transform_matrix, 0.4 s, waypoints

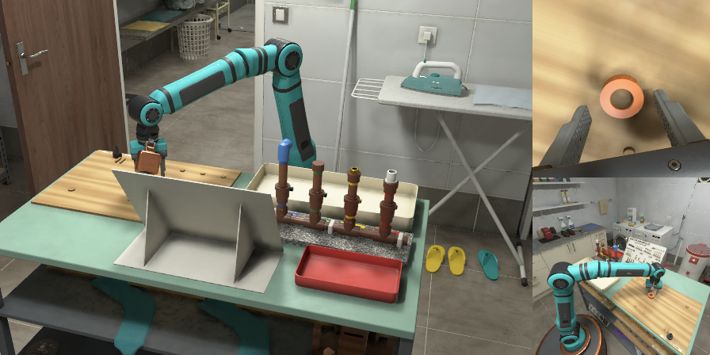R 736 -49 916, 0 0 -100, -89 45 0, 66. Base. Camera 1664 1472 1811, -61 -65 -46, -73 68 2
matrix: -0.455 -0.891 0.000 0.736 -0.891 0.455 0.000 -0.049 0.000 0.000 -1.000 0.916; gripper: 0.066
base: 0.000 0.000 0.000

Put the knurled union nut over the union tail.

matrix: -0.455 -0.890 0.000 0.736 -0.890 0.455 0.000 -0.047 0.000 0.000 -1.000 0.886
